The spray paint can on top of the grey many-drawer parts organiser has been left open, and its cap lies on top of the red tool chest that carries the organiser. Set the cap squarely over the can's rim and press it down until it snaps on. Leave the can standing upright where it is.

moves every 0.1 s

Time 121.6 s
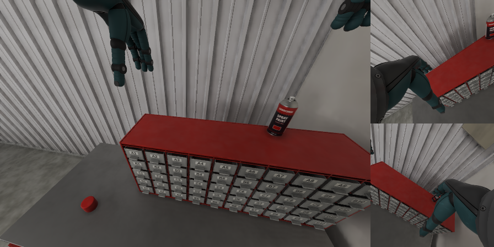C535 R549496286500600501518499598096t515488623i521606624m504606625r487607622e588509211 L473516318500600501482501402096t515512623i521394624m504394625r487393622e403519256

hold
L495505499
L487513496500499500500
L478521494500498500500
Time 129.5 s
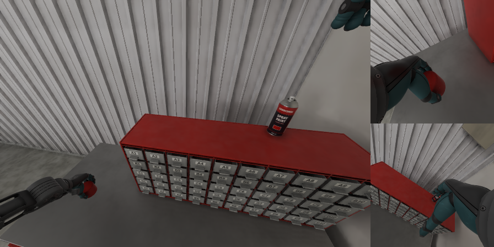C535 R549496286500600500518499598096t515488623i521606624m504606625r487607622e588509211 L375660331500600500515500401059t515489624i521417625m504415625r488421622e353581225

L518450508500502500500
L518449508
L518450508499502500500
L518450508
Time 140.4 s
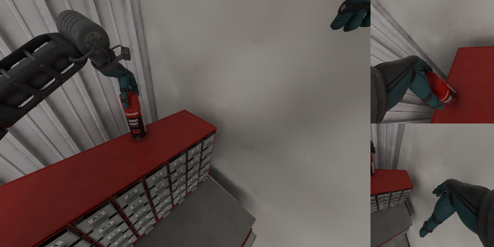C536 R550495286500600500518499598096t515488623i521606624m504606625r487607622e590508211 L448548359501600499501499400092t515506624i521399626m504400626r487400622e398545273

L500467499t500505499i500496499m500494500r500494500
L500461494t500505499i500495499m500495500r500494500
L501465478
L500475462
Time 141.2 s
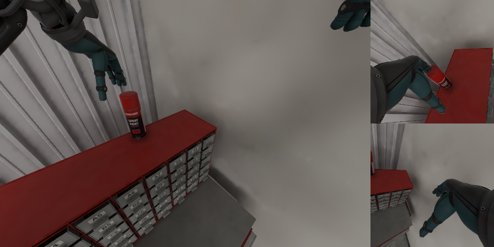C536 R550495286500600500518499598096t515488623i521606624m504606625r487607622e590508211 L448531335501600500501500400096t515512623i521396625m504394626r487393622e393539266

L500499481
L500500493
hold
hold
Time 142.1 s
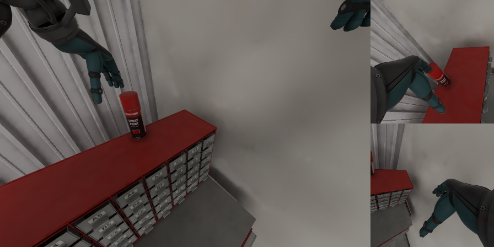C536 R550495286500600500518499598096t515488623i521606624m504606625r487607622e590508211 L448531332501600499501499400096t515512623i521396625m504394626r487393622e391539265

done
